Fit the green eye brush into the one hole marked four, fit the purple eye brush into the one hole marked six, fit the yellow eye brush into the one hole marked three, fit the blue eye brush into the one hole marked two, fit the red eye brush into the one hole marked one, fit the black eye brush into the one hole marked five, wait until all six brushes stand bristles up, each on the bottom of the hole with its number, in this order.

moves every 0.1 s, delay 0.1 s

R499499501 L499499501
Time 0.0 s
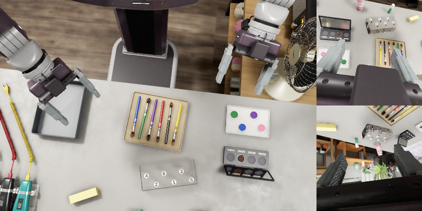C578 R448664284546575453574496568094e421553324 L547662299473561426404489526094e566557341

hold
Re500500503 L499498501e497499502
Re500501507 Le493499503
R499498501e501502510 Le490500505
R499498501e501502511 Le489500505
Re501502509 Le490500505
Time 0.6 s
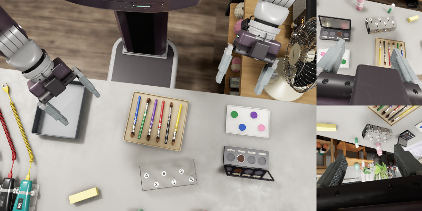C578 R448664284546575453574497568094e421554327 L547661299473562426404489526094e564557342

Re501502507 Le493501504
Re501502505 Le495501503
R500500500e501502504 Le496501502
Re501502503 Le497501502
Re500502503 Le497501502
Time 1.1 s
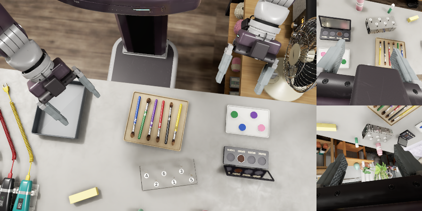C578 R448664284546575453574497568094e421554330 L547661299473561426404489526094e560556344

Re500501503 L499499501e497501502
Re500501502 Le498501502
Re500502506 Le494501503
Le490502505
Re500503509
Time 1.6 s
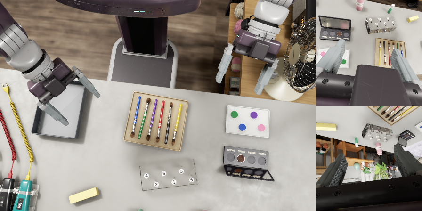C578 R448664284546575453574497568094e422555332 L547661299473561426404489526094e558557345

L499499501
hold
hold
hold
hold
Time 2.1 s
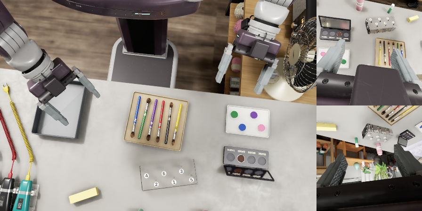C578 R448664284546575453574497568094e422556335 L547661299473561426404489526094e555557346

R499500501
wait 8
R506501502499494505489 L503499502500498500500
R513504503499486511478 L507499504500497500500
R519509504499479517500 L512499507500495500500
R522515504499474521489 L516500509500493500500
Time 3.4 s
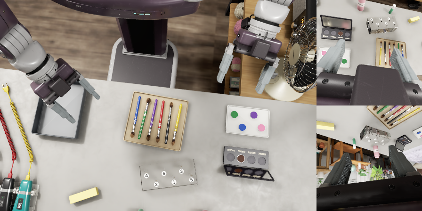C578 R450665285545579457567502574072e424556334 L548661299475561425404489524094e555557347

R523521504499471524500 L517500510500492500500
R521524503498471525489 L516500510500492500500
R519525503497471525500 L513499509500493500500
R518526504496471526489 L509499507500495500500
R516527504494471526500
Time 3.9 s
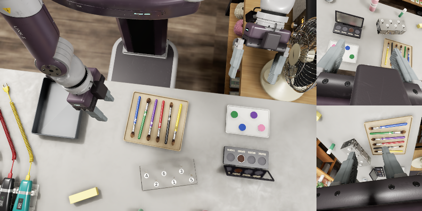C578 R462676286524593473516524596050e439560329 L556661304484561422401489511094e558557352

R515527503493471525491
R515527503493471525500
R515527503492472525500
R514528503490471525500
R515528503489471524500 L499499501
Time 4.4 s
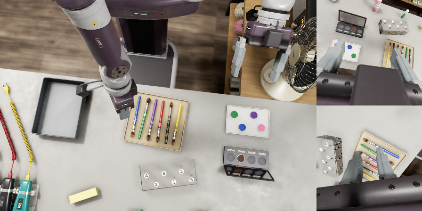C578 R471690287497595469459527587030e459574328 L558661305486561422401489509094e558557353

R515528503488471523500
R515529503487472522500e536544512
R514527502487474520500e534544512
R513524502488476518500e526542514 Le501501500
R510518502490481514500
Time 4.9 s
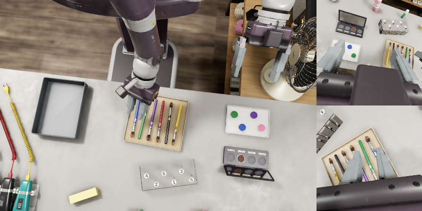C578 R480706288480578441411510544030e478595333 L558661305486561422401489509094e558557353

R507513502492486509500
R503507502495493504500
hold
hold
R499500500
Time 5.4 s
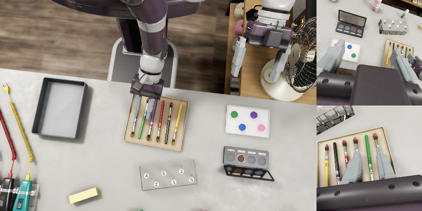C578 R484712289482567428403500524030e484607338 L558661305486561422401489509094e558557353

hold
hold
R498499500
L498498501
R498499501
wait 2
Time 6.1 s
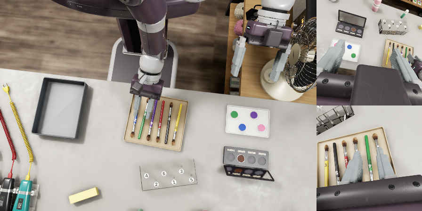C578 R484712289482567428403500524030e483606338 L557661305486561422401489509094e557557353

hold
R500506497500499500488
R501512494
R501515494500500500500
R501515496
R500513498
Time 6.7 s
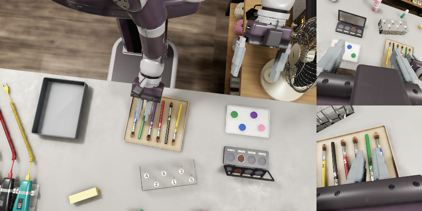C578 R485717287483567428403500523018e483611336 L557661305486561422401489509094e557557353

R500510499
R500507500
R500504501
R499502501
hold
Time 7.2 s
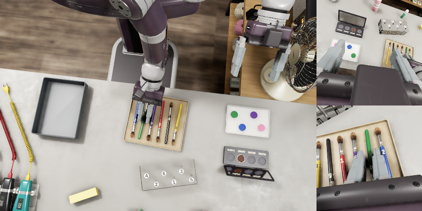C578 R485722286483567428403500524018e484616336 L557661305486561422401489509094e557557353

hold
R499499500500500500482
hold
hold
hold
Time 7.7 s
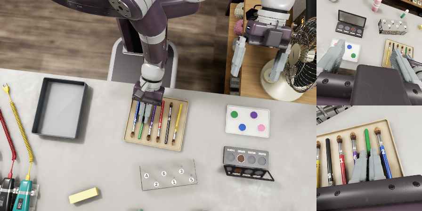C578 R485722286483567428403500523008e484616336 L557661305486561422401489509094e557557353

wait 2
R499492501
R499483500500501500500
R499473495500507501500
R497467491501514501500
R496471489503520501500
R497478488506523500500
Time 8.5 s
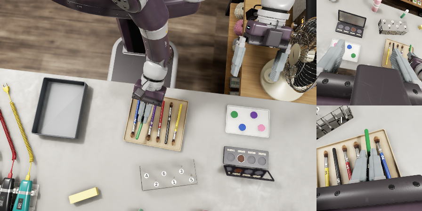C578 R484712284476568431405499532008e483607335 L557661305486561422401489509094e557557353

R497483487509525496500
R496486486510525493500
R496487485512525489500
R496488485513525486500
R497488484513524484500
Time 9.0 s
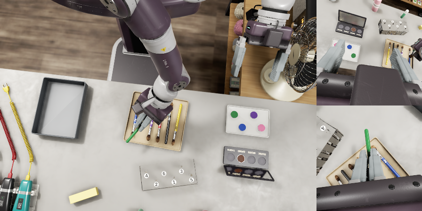C578 R482703277458580458428498569008e480599326 L557661305486561422401489509094e557557353

R497489484514523481500
R497490483513522479500
R496490483512521477500
R496491483511519476500
R496491482510518475500
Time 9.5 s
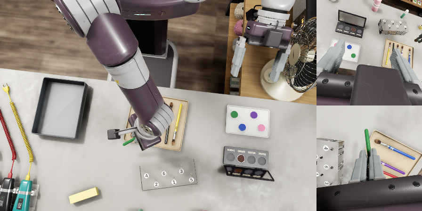C578 R481698269475596490457498590008e466593313 L557661305486561422401489509094e557557353

R496492482508518474500
R496492482506517473500
R496493482503516474500
R496494482501516474500
R496495482500516475500
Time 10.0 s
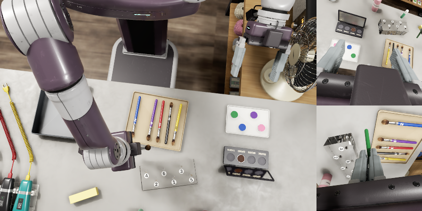C578 R479694259525597506489496599008e448593304 L557661305486561422401489509094e558557353

R495495481498516477500
R495496482497515480500
R495498484496514483500
R496499488496511487500
R497499492497508491500
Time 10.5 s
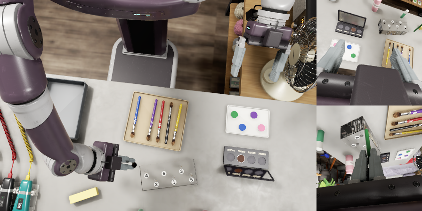C578 R477692249559580492515499599008e435597301 L557661305486561422401489509094e558557353

R498500497498505495500
R498500500
hold
hold
hold
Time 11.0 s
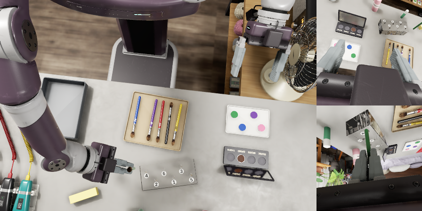C578 R476692246565574485523500597008e433598301 L557661305486561422401489509094e558557353

L499499501
R500499502
hold
R500498502
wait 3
R505500500
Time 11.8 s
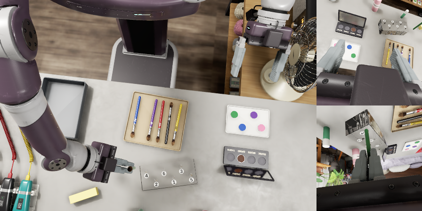C578 R477692247565575485523500597008e433598301 L557661305486561422401489509094e558557353

R512501498
R516502497
R515503497
R512504497
R509505499
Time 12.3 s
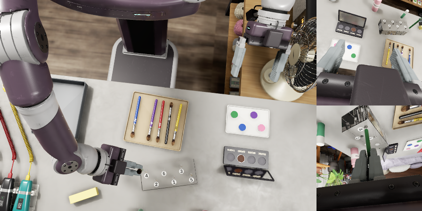C578 R484693245565575485522500597008e437600301 L557661305486561422401489509094e558557353

R504507500499500500500
R500508501
R499508501
R499508501
R499510501
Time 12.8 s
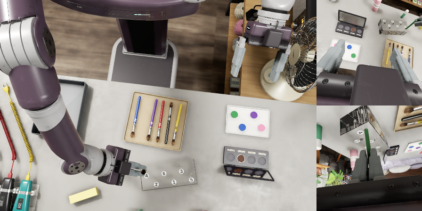C578 R485698245565575485522501597008e438605300 L557661305486561422401489509094e558557353

R499513502
R499514501
R499516501
R499514501
R499511501
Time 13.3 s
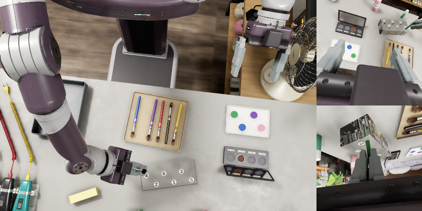C578 R485706245565575485522501597008e438611299 L557661305486561422401489509094e558557353

R499507501
R499504501
hold
hold
hold
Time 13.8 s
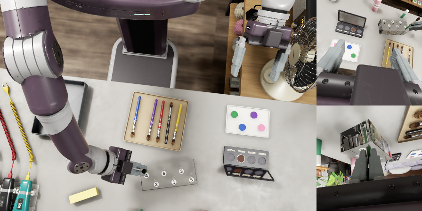C578 R485708244565574484522501597008e438615299 L557661305486561422401489509094e558557353

R499501502501500501515
R499501502500500500505
R499499501500500500500
R499498501
hold
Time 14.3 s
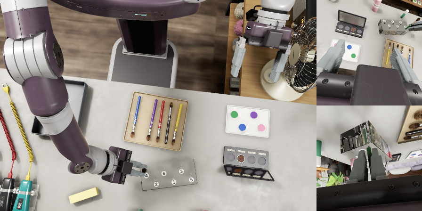C578 R485709244565575485522500597013e438615299 L557661305486561422401489509094e558557353

hold
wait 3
R493497502
R486494506499499500500
R478490515498493502500
R476488524497485505500
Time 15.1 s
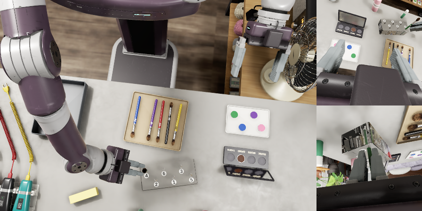C578 R483708246565575485522501598013e437613299 L557661305486561422401489509094e558557353

R486492531495474508500
R500497534494466511517
R510501533493463512500
R514503533493462512500
R515505532493462513500
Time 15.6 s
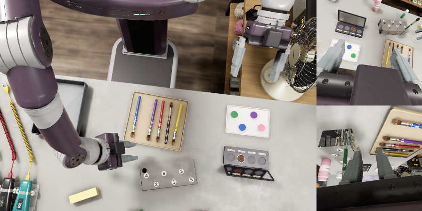C578 R479705260555584505475511596030e438605301 L557661305486561422401489509094e558557353

R515506531492462513500
R515508530492462512500
R515509529493462512500
R513509526494466511500
R510510523494470510500
